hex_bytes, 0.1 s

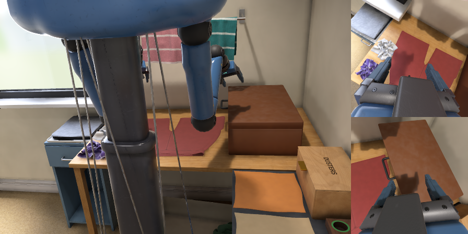R 252 430 1449, 43 75 51, 89 -28 -35, 81. L -232 410 1525, -11 80 59, 98 0 19, 94. Base. Camera 1516, -3 38 92, 100 8 0

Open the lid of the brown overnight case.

7F37A080378B81478B2B9800800800800800800000800800800
